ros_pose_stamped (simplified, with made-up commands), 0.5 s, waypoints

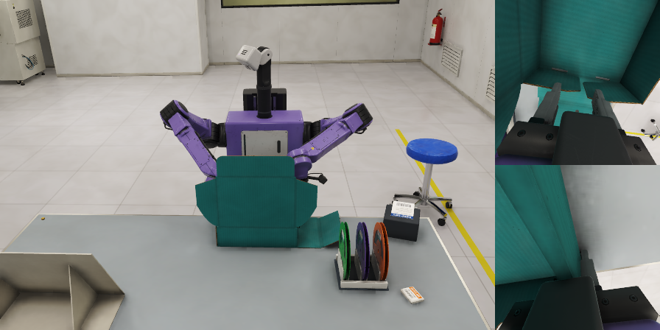R 453 -159 819, -26 1 -97, -2 -100 0, 14. L 516 123 888, -3 0 -100, -100 -1 3, 55. Base. Camera 1929 36 1744, -90 -6 -42, -5 100 -3
right_pose: {position: {x: 0.4531, y: -0.1585, z: 0.8188}, orientation: {x: -0.991, y: 0.012, z: 0.131, w: 0.002}}
right_gripper: {position: 0.0143}
left_pose: {position: {x: 0.5157, y: 0.1229, z: 0.8884}, orientation: {x: 0.709, y: -0.705, z: -0.007, w: 0.010}}
left_gripper: {position: 0.0547}
base: {forward: 0.0000, left: 0.0000, turn_left: 0.000}

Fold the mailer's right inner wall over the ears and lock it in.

right_pose: {position: {x: 0.4509, y: -0.1590, z: 0.8285}, orientation: {x: -0.986, y: 0.011, z: 0.164, w: 0.005}}
right_gripper: {position: 0.0321}
left_pose: {position: {x: 0.5165, y: 0.1229, z: 0.8812}, orientation: {x: 0.709, y: -0.704, z: -0.014, w: 0.016}}
left_gripper: {position: 0.0558}
base: {forward: -0.0002, left: 0.0000, turn_left: 0.002}
